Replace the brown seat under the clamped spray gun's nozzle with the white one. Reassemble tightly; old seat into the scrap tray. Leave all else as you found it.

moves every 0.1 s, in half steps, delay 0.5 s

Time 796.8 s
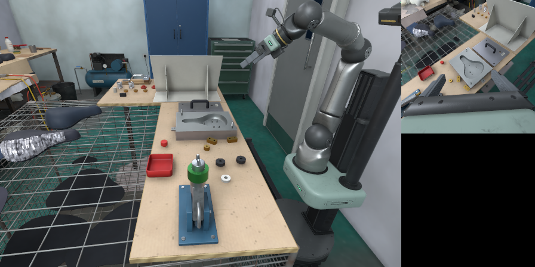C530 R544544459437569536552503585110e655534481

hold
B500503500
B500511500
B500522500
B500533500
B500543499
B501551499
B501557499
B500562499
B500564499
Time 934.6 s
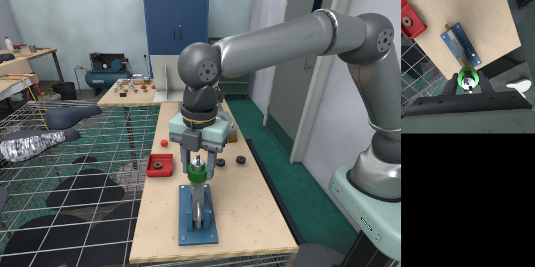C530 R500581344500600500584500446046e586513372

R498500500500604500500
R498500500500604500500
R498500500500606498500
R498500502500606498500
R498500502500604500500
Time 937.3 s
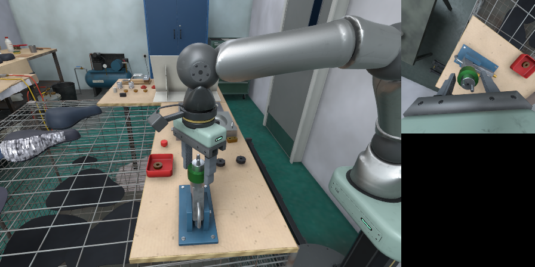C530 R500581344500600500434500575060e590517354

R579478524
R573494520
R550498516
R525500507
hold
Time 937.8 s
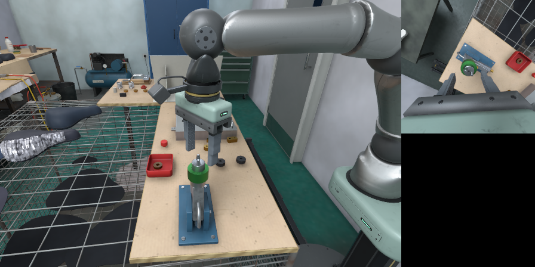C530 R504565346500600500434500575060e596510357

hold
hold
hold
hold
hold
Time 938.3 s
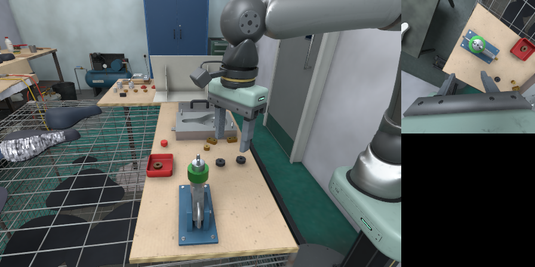C530 R518564349500600500433500575060e608502361

hold
hold
hold
hold
hold
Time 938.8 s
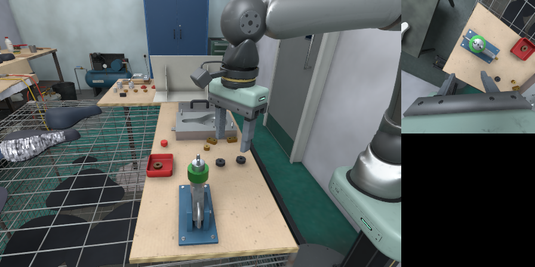C530 R518564349500600500434500575060e608502361

hold
hold
hold
hold
hold
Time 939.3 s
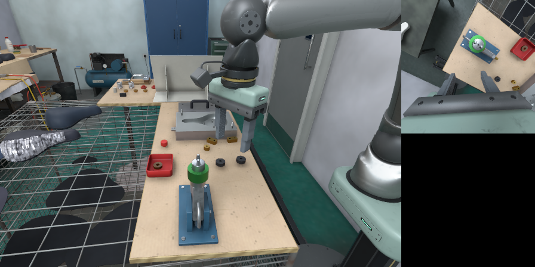C530 R518564349500600500434500575060e608502361

done
